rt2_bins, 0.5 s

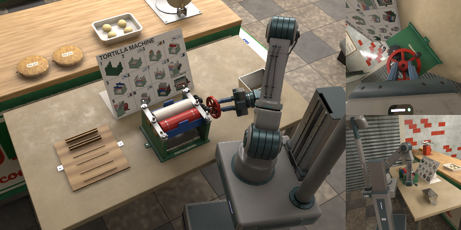R 127 -304 946, 97 -8 -24, -17 47 -87, 24. Base. Camera 514 683 2103, -13 -63 -76, -99 15 4

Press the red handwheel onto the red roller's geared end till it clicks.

0 147 136 128 128 128 128 222 128 128 128
